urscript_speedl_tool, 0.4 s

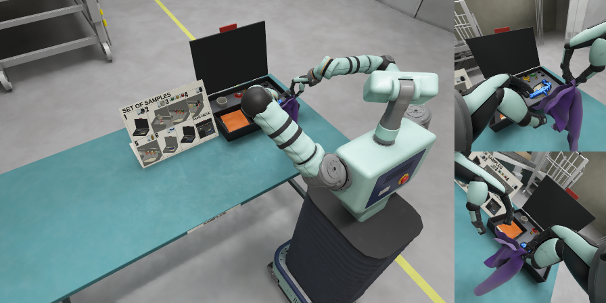R 298 884 1116, -14 98 -13, -65 1 76, 0, tips 13 35 103, 17 47 105, 4 46 104. L 214 900 1077, 54 80 24, 41 0 -91, 49, tips 13 -8 104, 18 -70 105, 3 -70 105. Base. Camera 1180, 0 75 66, 100 0 0

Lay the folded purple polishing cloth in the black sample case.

speedl(in_tool([0.000, 0.000, 0.000, 0.00, 0.00, 0.00]), a=5) # right
rq_move(255) # right
set_thumb([0.000, 0.000, 0.000]) # right
set_index([0.000, 0.000, 0.000]) # right
set_middle([0.000, 0.000, 0.000]) # right
speedl(in_tool([0.014, -0.003, 0.046, 0.00, -0.01, -0.01]), a=5) # left
rq_move(99) # left
set_thumb([0.000, 0.000, 0.000]) # left
set_index([0.000, 0.000, 0.000]) # left
set_middle([0.000, 0.000, 0.000]) # left
set_base([0.000, 0.000, 0.000])
